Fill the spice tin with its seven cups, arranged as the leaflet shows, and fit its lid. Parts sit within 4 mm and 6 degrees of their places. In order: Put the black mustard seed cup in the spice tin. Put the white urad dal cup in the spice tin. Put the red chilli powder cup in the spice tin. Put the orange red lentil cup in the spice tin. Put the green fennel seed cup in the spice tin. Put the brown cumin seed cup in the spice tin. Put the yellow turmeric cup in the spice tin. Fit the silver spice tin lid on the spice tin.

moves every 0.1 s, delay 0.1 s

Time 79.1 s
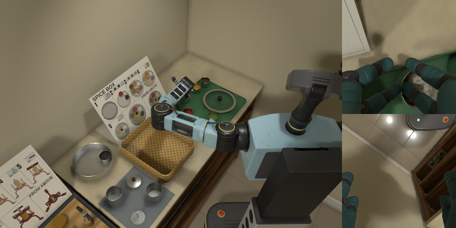C549 R679727463500600500400500501112t519434631i519566631m481566631r481434631e727681403 L508778527487585551581479555014t519515631i519485631m481497627r481510630e485714430

L500491500
L500480499
L499463498
L496451494500499500500
L485452481500497500500
L472462468500496500500
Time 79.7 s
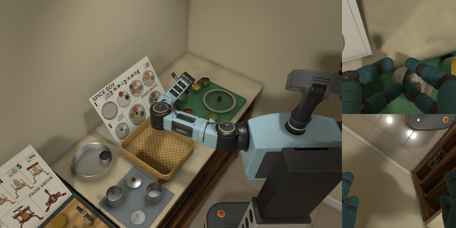C549 R679727463500600500400500501112t519434631i519566631m481566631r481434631e727681403 L507769526487585551581479555014t519515631i519485631m481498626r481511630e484711428

L461477457500495500500
L457486452500494500500
L455492449500494500500
L455494449499494500500
L455494449499493500500
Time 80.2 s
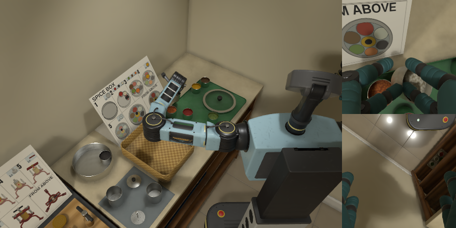C549 R679727463500600500400500501112t519434631i519566631m481566631r481434631e727681403 L492758510483584551577479561014t519515631i519485631m481498626r481511631e478708409

L456494449499493500500
L456495448500493500500e504497446
L455496448500493500500e508498448
L455497448500492499500e511499450
L455497449499492500500e512500455
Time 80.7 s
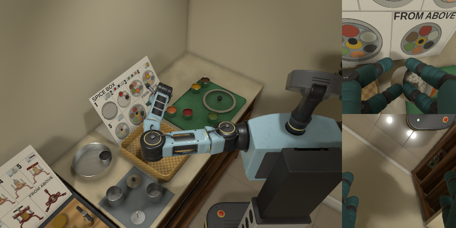C549 R679727463500600500400500501112t519434631i519566631m481566631r481434631e727680403 L473756489478584549570479568014t519515631i519485631m481498626r481511631e478706385

L456498449499492500500
L456499449500492500500
L456500448500492500500
L456499448500492500500
L456499449500493500500e516502473
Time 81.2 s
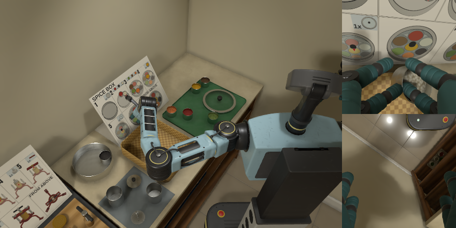C549 R679727463500600500400500501112t519434631i519566631m481566631r481434631e727680403 L453755467473585546562479576014t519515631i519485631m481498626r481511631e484706367

L456500449499493500500e515504477
L456501449499493500500
L455501450499493501500
L452502454500493501500
L449504459500493501500e501506499
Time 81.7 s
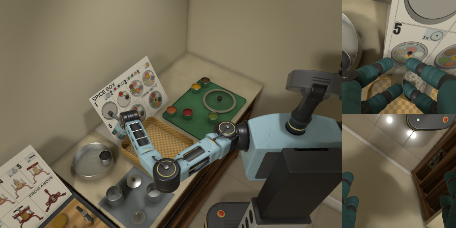C549 R679727463500600500400500501112t519434631i519566631m481566631r481434631e727680403 L434756445469585543554479582014t519515631i519485631m481498626r481511631e491707357

L444508467500493500500e493509510
L441511476500494500500e486510520
L439514485500494500500e480508531
L442515492500495501500e477508538
L452511496
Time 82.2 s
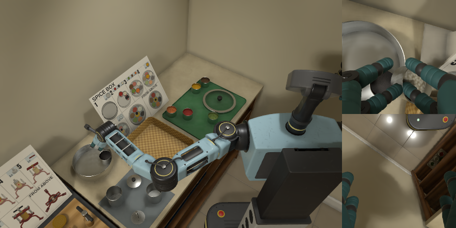C549 R679727463500600500400500501112t519434631i519566631m481566631r481434631e727680403 L409760432466585540546478586014t519515631i519485631m481498626r481511631e487710362

L465508498499497502500
L481503499
hold
hold
hold
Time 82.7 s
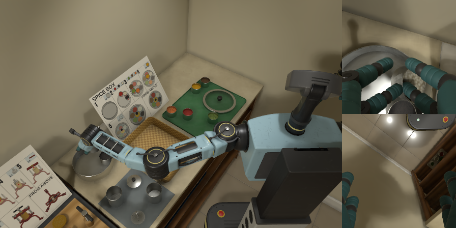C549 R679727463500600500400500501112t519434631i519566631m481566631r481434631e727680403 L395764431464585538543479588014t519515631i519485631m481498626r481511631e482711373

hold
L502504497
L504510495
L504519494
L504525496
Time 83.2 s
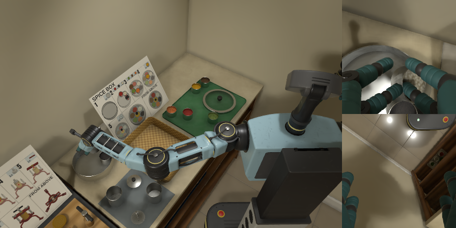C549 R679727463500600500400500501112t519434631i519566631m481566631r481434631e726680403 L395765430463585538543479588014t519515631i519485631m481498626r481511631e482712372

L503528499
L503527501
L503521502
L503514502
hold
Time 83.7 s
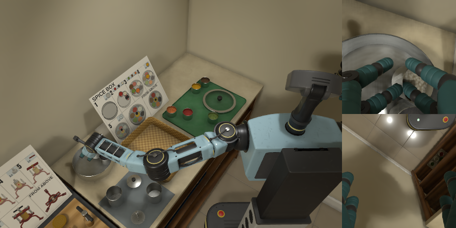C549 R679727463500600500400500501112t519434631i519566631m481566631r481434631e726680403 L396776430463585538543479588014t519515631i519485631m481498626r481511631e482714373

L502502500
hold
hold
Lm500489504r500505500
Lm500487505r500507500
